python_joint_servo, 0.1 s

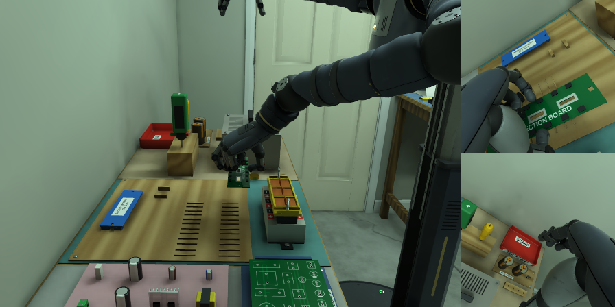R joints 100 47 -71 121 -106 98 -110, 484 -155 437, 0 0 -100, 100 0 0, 96, tips 15 -12 123, 21 106 124, 4 106 125, -13 107 122, -28 104 102. L joints 51 68 -84 119 25 -49 80, 472 256 95, 1 -15 -99, -100 -6 -1, 25, tips 16 -19 107, 17 -74 108, 7 -44 65, -10 -42 57, -22 -41 52. Torso joints 838. Base. Camera 443 1026 430, 6 -93 -35, -100 -6 1
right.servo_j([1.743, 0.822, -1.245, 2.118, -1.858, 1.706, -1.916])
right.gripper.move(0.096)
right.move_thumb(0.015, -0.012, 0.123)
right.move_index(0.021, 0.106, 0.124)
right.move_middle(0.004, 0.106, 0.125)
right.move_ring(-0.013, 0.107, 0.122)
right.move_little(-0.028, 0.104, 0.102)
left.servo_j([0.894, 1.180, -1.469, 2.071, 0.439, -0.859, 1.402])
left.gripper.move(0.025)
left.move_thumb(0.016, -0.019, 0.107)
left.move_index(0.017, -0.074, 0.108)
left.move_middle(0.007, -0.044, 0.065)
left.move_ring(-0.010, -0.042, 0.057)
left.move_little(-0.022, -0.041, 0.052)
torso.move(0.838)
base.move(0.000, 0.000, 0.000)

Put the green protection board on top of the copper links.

right.servo_j([1.743, 0.822, -1.246, 2.119, -1.859, 1.706, -1.917])
left.servo_j([0.811, 1.321, -1.469, 2.205, 0.349, -0.827, 1.465])
left.gripper.move(0.010)
left.move_thumb(0.016, -0.023, 0.106)
left.move_index(0.018, -0.070, 0.107)
left.move_middle(0.007, -0.045, 0.065)
left.move_ring(-0.010, -0.043, 0.057)
left.move_little(-0.021, -0.041, 0.052)
